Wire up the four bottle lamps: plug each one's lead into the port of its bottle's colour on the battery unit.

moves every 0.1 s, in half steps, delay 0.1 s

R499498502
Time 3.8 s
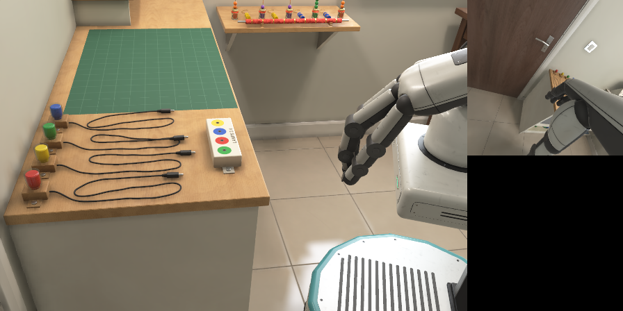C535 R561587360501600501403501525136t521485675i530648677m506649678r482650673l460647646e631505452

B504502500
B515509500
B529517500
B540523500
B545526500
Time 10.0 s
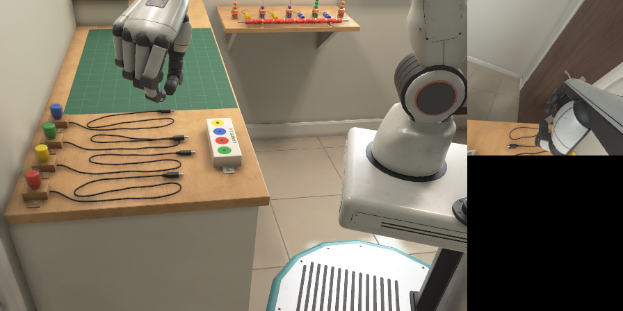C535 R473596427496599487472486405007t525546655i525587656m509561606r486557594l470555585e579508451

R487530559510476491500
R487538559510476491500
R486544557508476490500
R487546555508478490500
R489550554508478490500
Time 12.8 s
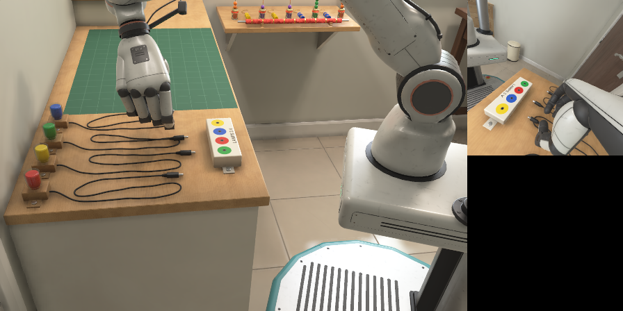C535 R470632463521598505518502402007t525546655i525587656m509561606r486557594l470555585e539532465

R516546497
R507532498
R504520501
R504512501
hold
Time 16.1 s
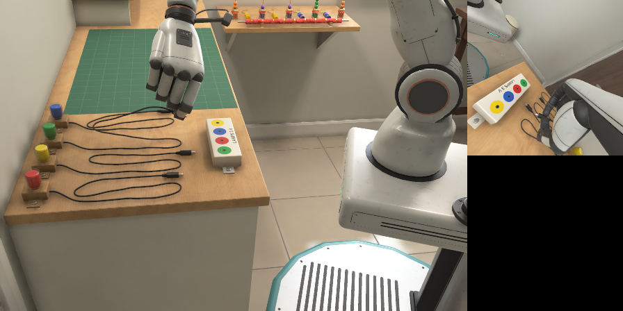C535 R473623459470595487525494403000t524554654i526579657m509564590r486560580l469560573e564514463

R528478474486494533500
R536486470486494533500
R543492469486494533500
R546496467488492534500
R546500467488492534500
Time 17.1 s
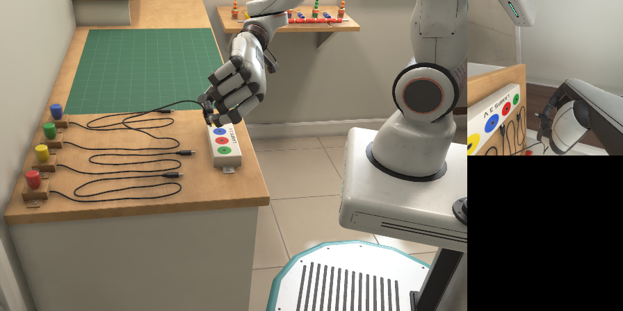C535 R491615443423551462540493409000t524554654i526579657m509564589r485561579l469560572e586507457

R537508503487492531500
R527510501488492528500
R515508501492496523500
R506506500495498515500
R504502501
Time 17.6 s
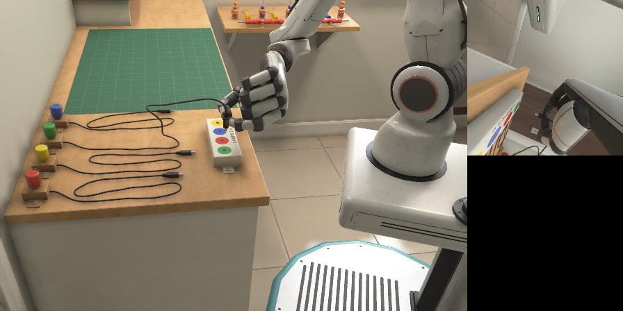C535 R500616443414523454546496411000t524554654i526579657m509564589r485561579l469560572e580509466

Ri501491495
Rt502507497
hold
hold
hold
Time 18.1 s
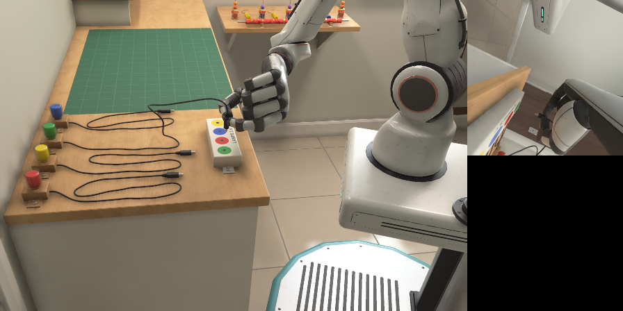C535 R500616443414520453547496412000t525554654i526579657m509564589r485561579l469560572e578510467

hold
hold
hold
hold
hold
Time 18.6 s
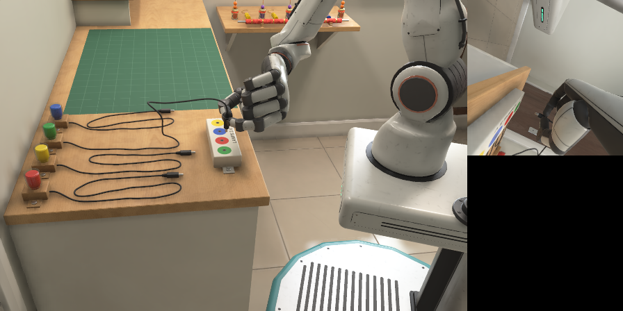C535 R500616443414520453547496412000t525554655i526579657m509564589r485561579l469560572e578510467

hold
hold
hold
hold
hold
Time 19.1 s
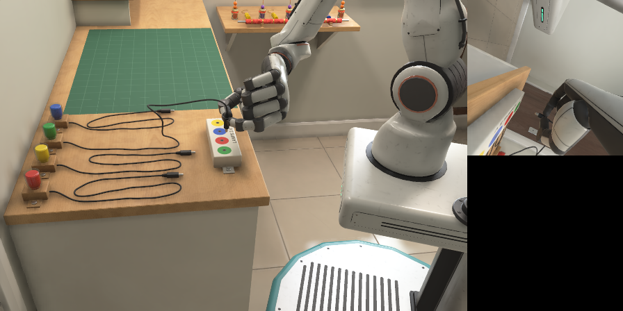C535 R500616443414520453547496412000t525553655i526579657m509564589r485561579l469560572e578510467

hold
hold
hold
hold
hold
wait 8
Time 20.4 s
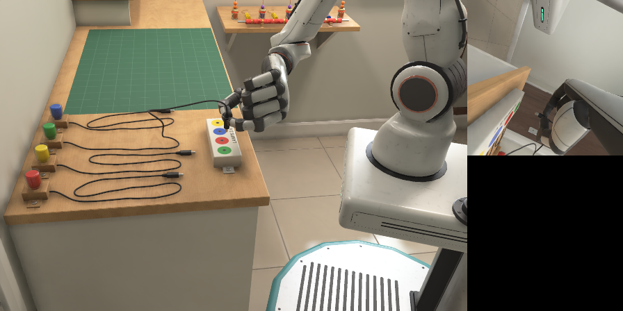C535 R500616443414520453547496412000t525553655i526579657m509564589r485561579l469560572e578510467

hold
Rt500508496
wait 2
R499512502502498501500
R499530504504498501500
R499538504504498501500
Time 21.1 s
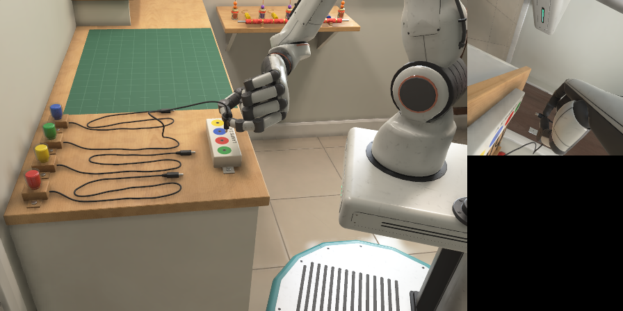C535 R500617443414520453547497412000t525554655i526579657m509564589r485561579l469560572e578510468

R499536504504498501500
R499532502
R500526500
R502520501503500499500
R502516501
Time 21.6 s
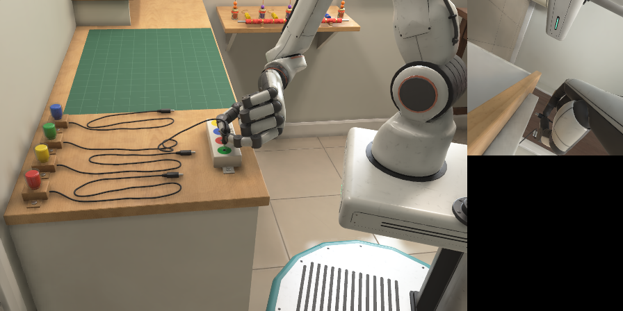C535 R499626444414520452549499413000t525554655i526579657m509564589r485561579l469560572e570515474

hold
R500502500
hold
hold
hold
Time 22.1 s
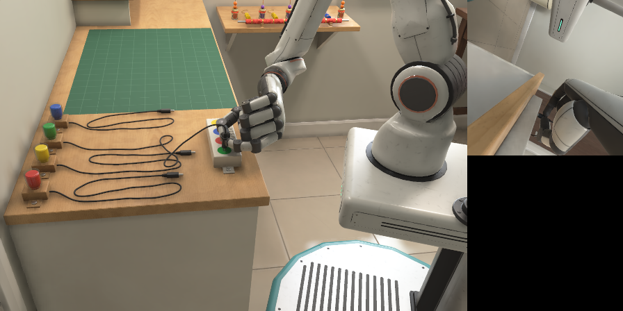C535 R500629444415521452549500413000t524554655i526579657m509564589r485561579l469560572e569516475

Rt502513494i503488493m500499501r500500501l501499501
R500502500t503522488i505479486m500499502r500500502
R500504500t504529482i506473480r500500501
R500506500m499500500r500500499
R502508501t505530482i507472480m500501499l500500499
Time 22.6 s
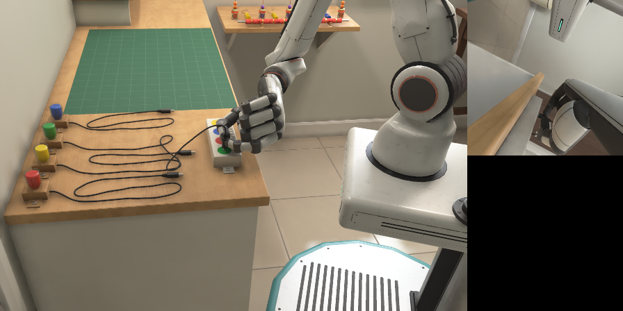C535 R499629444415521452549500413000t524554654i526579657m509563590r486561581l469559573e569516475

R502510501r500501499
R500512500r500501499l500501499
R500514500
R500512500
hold
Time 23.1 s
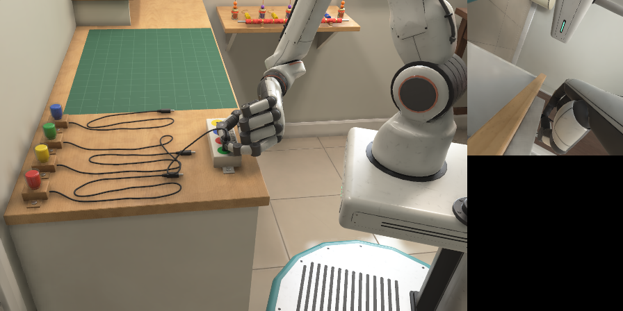C535 R499631444415521452549500413000t523555654i526579657m509564590r486561580l468560572e567517477

hold
Rt506526484i506473482
R502506501t503512494i503487493
Rt500499500i500499500
R502504501t500499500i500501500
R500502500t501498500i499502500
R500498500t501498500i500503500
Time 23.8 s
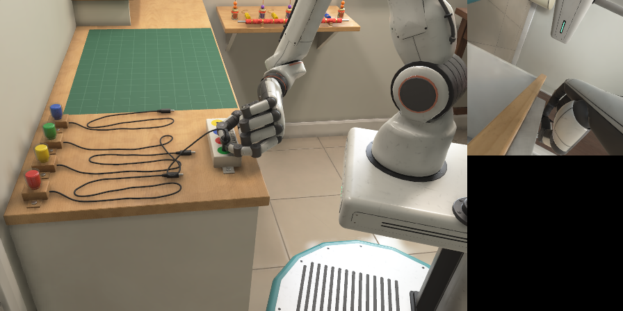C535 R500631444415521452549500413000t522554655i526580657m509564590r486561579l468560572e567517477

R504494501t500496500i499504500
R511488506t500495500i499505499m500498507r500497504l501497504
R516480508501502496500t501496500m500499508r500496506l500498504
R516472508503502491500i500501499m499500508r500497509l501497508
R511464506507504481500m499500504r500499505l501499504
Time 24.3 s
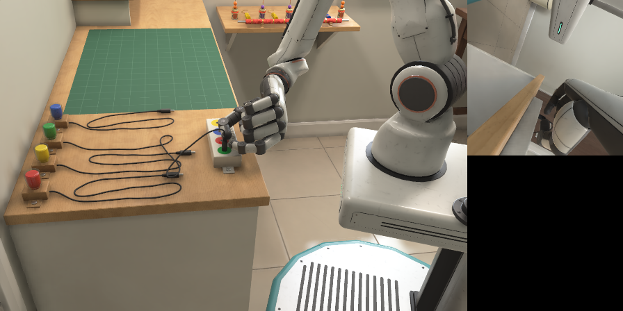C535 R501629445415522453548499412004t523549655i525586657m509562595r486558583l469557575e570515475

R506460502509506474500i500499500m500500503l501500502
R499460497511508468500m500500503r500500503l501500502
R489462494510508465500m500500503
R475470487510508467500m500500503r500500503
R461482480510506467500m500500503r500500503l500500502
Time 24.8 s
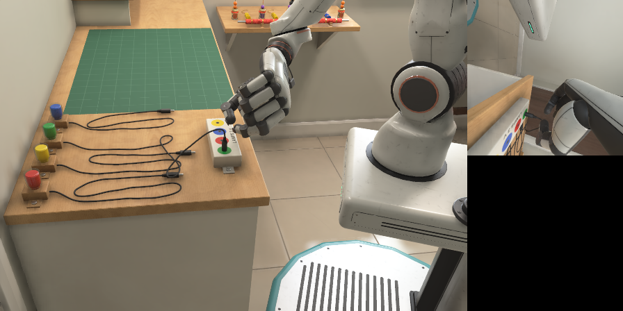C535 R502620446421548461542495409005t524548655i525586657m509563601r486557590l470556581e587507458

R451490476510506467500m500500503r500500503l500500503
R445492474511508468500m500500503
R444492472512508466500
R444494472510508467500l501499501
R442496473510508467500
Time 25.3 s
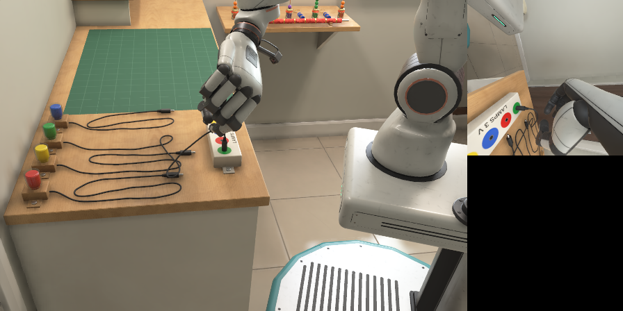C535 R490619440439575473534493406005t524548655i525586657m509562605r486557594l469556584e588506453

R444498474510508467500
R447500475510508467500
R451506476510508467500
R459518479511508468500
R466528483511508468500
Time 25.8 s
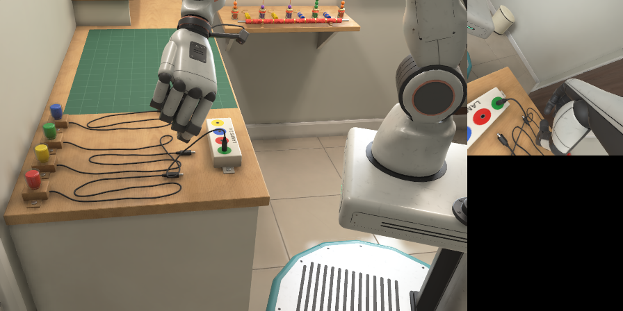C535 R476620433466593485524493403005t524548655i525586657m509562605r486557594l470555585e573510454

R467534484510508467500
R469536485510508467500
R471538487511508468500
R474538489511508470500
R482540491510508472500
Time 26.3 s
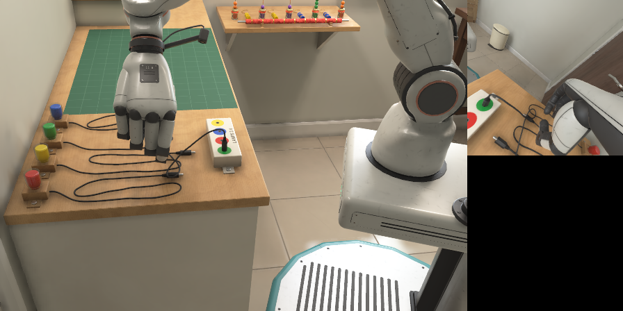C535 R468630429498600497516498401005t524548655i525586657m509562605r486557594l470555585e551520453

R489540494509508476500
R494530498507506481500
R498520499504504489500
hold
hold
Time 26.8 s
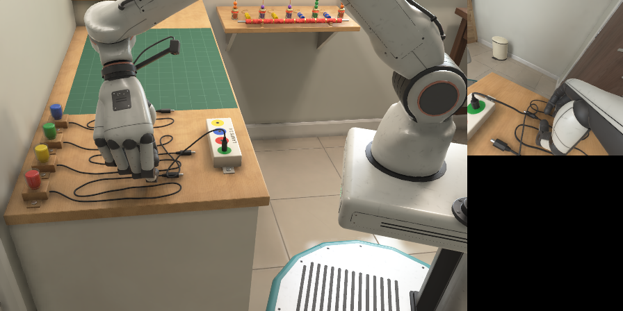C535 R466640428520598504510502401005t524548655i525586657m509562605r486557594l470555585e538531452

hold
hold
R501500503
hold
hold
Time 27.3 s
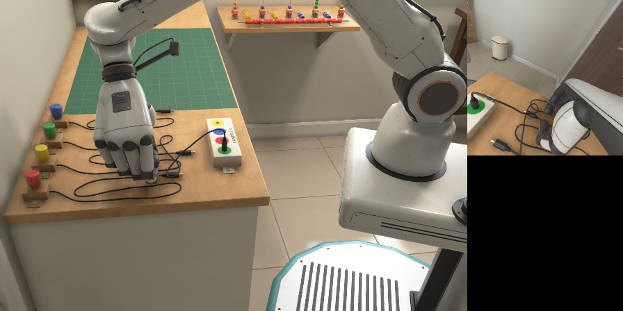C535 R466640428520598504510502401005t524548655i525586657m509562605r486557594l470555585e538531452

hold
R509510503500498500500
R517520506
R525516507
R530502506
R528498504
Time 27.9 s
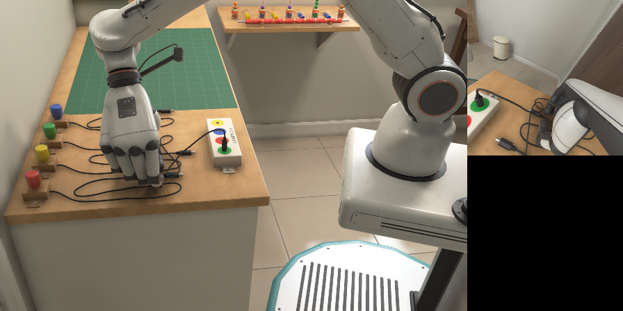C535 R469643429520598504511502401005t524548655i525586657m509562605r486557594l470555585e538531452

R520500503
hold
hold
hold
hold
hold
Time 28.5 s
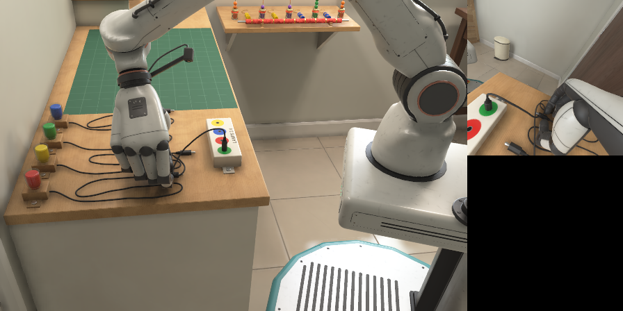C535 R473643430520598504511502401005t524548655i525586656m509562605r486557594l470555585e541528452

R504500501t501505500i501495500
R504502501
hold
R501504503t500503500i500495500
Rt500503500
R501504503t500498500i499500500
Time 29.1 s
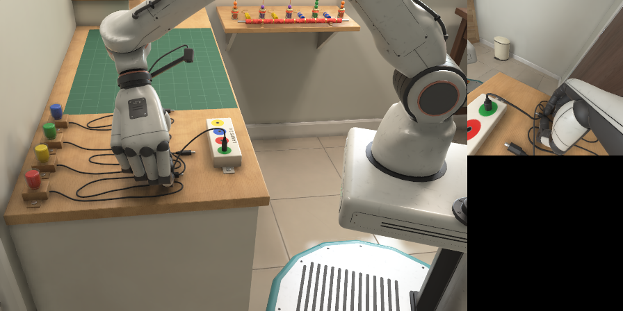C535 R473644429520598504511502401000t525553655i526581656m509562605r486557594l470555585e541528452

Rt500503498i500496498m500500499r500500498l500501498
Rm500500496r500500496l500501497
Rt500505498i501495499m500499495r500500496l501500496
Rt500503499i500497500m500500495r500500496l501501496
Rm500500496r500501497l500501497
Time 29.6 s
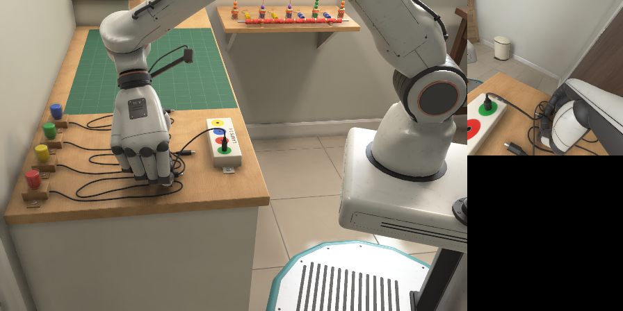C535 R473644429520598504511502401000t524553654i526580656m509562601r486557590l470556581e540529452

R497502501r500501497
R491500501499500502500
R477496500498498506500
R465488498496498511500
R465474498493496521500
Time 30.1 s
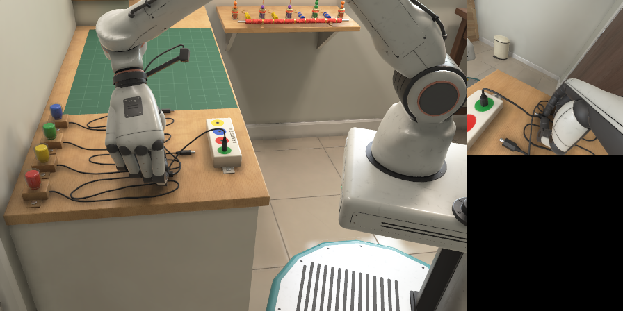C535 R469643429517598503512501401000t524553654i526580657m509562598r486558587l469557579e539530452

R475458499490496528500t501504498i501496498m500500499l501500499
R489442502489494532500t501505498i501495498m500500498r499501498
R501436504489494532500m500500497l500501498
R506438508488494534500t501506497i501494497r500501497l500501498
R510446514488494534500t501507497i501493497m500501497l500501498
